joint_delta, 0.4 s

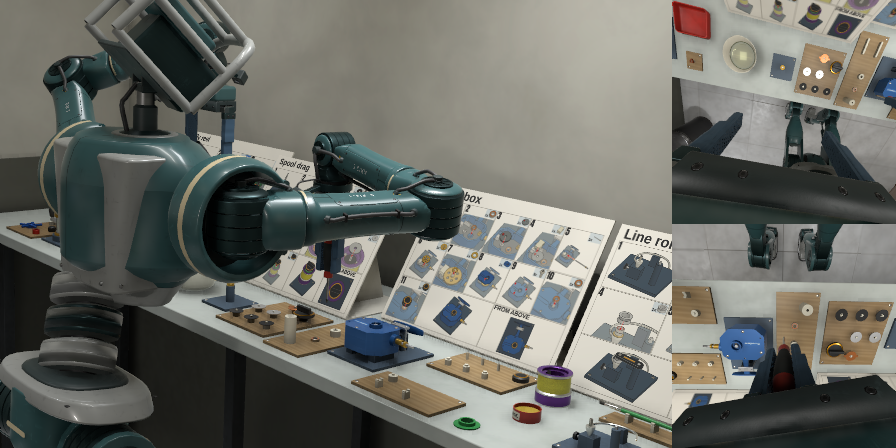R joints 91 20 -81 105 -87 99 70, 394 -24 956, 0 1 -100, -27 96 1, 20. L joints 144 62 -107 114 -55 108 -126, 330 276 1132, 0 0 -100, 0 -100 0, 110. Torso joints 332. Base. Camera -811 -1435 1416, 64 74 -20, 76 -64 5

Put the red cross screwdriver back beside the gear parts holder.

R497452504519504502121480 L501497504493504506499500 T495
